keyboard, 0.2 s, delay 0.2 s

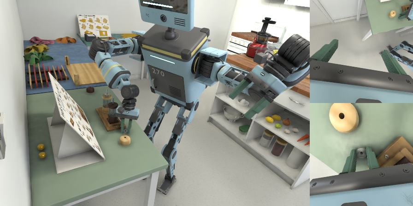R -83 663 867, -4 97 -25, -99 -2 12, 25. L 302 289 561, -51 86 -3, -6 0 100, 110. Base. Camera 678, 5 49 87, 99 -11 0

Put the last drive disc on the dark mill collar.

R> a6 r47 w6 e2 x24
